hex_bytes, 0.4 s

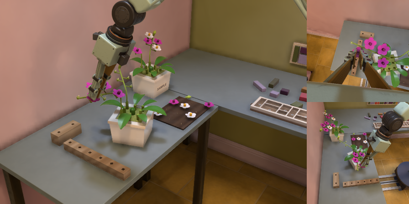R -210 621 1187, -40 91 11, 52 12 85, 11. Camera 921, 0 49 87, 100 -1 0

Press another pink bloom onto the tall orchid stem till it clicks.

7F97EF8078018007FEFFF
